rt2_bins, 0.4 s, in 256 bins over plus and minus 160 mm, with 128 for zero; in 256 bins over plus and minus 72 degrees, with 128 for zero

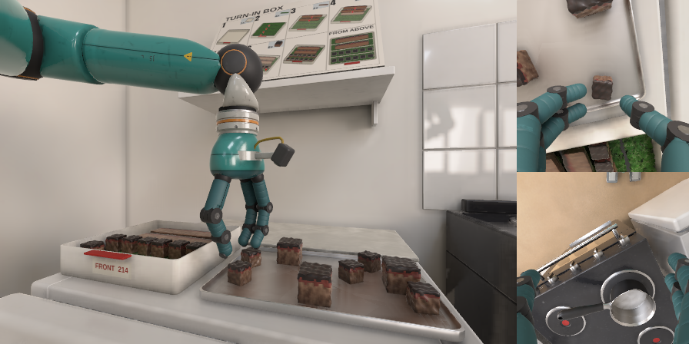R 389 -204 1169, 0 0 -100, 0 100 0, 126, tips 0 -75 146, 12 74 147, -12 74 147. L 389 339 912, 0 -1 -100, -98 -17 0, 33, tips 0 26 146, 12 -24 146, -12 -24 147. Base. Head 46 0. Camera 162 64 1007, 70 72 0, 72 -70 0

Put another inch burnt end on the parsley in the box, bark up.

0 128 128 128 128 128 128 0 128 128 128 128 128 128 128 128 128 128 127 106 128 128 127 187 128 128 128 128 128 128 128 128 128 128 128 128 128 128
